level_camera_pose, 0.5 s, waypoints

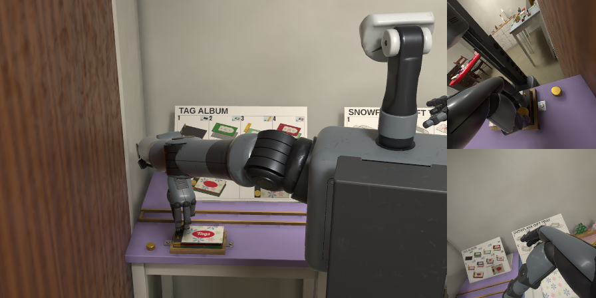R 496 574 1427, -80 50 33, 39 1 92, 96, tips 17 -13 122, 29 106 123, 6 107 125, -18 107 121. L -136 934 1531, -2 100 1, -37 -2 93, 16, tips 17 -30 123, 25 -61 124, 6 -63 125, -13 -42 56. Base. Camera 1787, 0 42 91, 100 1 0
R624644607420550533539501592096t500500500i500500500m500500500r500500500 L466734633498600501463498593016t500500500i500500500m500500500r500500500 B500500500

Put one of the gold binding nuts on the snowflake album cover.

L466734633498600501463498593001t501487497i500506498m500508497r500499500
